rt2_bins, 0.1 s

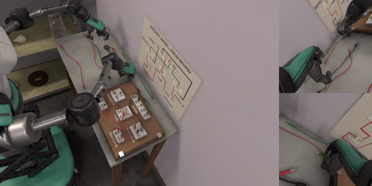R 681 -5 19, 1 6 -100, 100 -7 1, 5, tips 18 32 106, 18 61 107, 6 44 74, -10 40 66, -22 40 60. L 604 204 139, 0 0 -100, -90 43 0, 37, tips 15 -11 112, 15 -82 114, 7 -43 74, -10 -40 66, -21 -39 60. Base. Camera 312 -644 900, 35 46 -82, 87 -48 10

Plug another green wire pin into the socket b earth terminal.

0 128 128 128 128 128 128 241 128 128 128 128 128 128 128 128 128 128 128 128 128 128 128 128 128 128 128 128 128 157 128 128 128 128 128 128 128 128 128 128 128 128 128 128 128 128 128 128
